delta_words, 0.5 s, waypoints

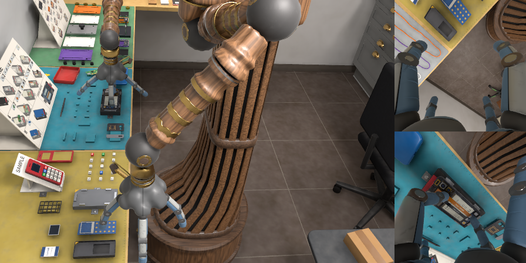R -290 1063 1468, 0 100 0, 10 0 -99, 81, tips 0 -50 179, 146 0 158, 0 50 179, -146 0 157. L -72 917 677, 0 100 0, -9 0 100, 195, tips 0 110 179, 110 0 179, 0 -110 179, -110 0 179. Base. Camera 1937, 6 64 76, 100 -9 0

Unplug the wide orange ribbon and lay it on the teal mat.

R down 4 tipaway 0 close 18t500504501i500500500m500495500r500500500 L right 0 tipaway 0 B500500500
